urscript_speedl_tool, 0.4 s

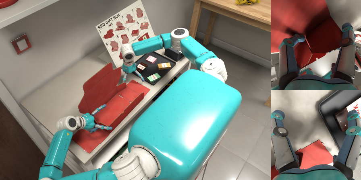R -52 996 951, 3 99 10, 89 2 -46, 126, tips 0 -90 112, 90 0 112, 0 90 112, -90 0 112. L -205 976 618, 51 68 52, -77 10 63, 126, tips 0 83 118, 45 0 122, 0 -84 117, -84 0 117. Base. Camera 1901, -1 76 64, 100 2 0

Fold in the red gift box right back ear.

speedl(in_tool([-0.080, 0.102, -0.009, 0.09, 0.03, 0.19]), a=5) # right
rq_move(0) # right
set_thumb([0.000, 0.000, 0.000]) # right
set_index([0.000, 0.000, 0.000]) # right
set_middle([0.000, 0.000, 0.000]) # right
set_ring([0.000, 0.000, 0.000]) # right
speedl(in_tool([0.000, 0.000, 0.000, 0.00, 0.00, 0.00]), a=5) # left
rq_move(0) # left
set_thumb([0.000, 0.000, 0.000]) # left
set_index([0.000, 0.000, 0.000]) # left
set_middle([0.000, 0.000, 0.000]) # left
set_ring([0.000, 0.000, 0.000]) # left
set_base([0.000, 0.000, 0.000])
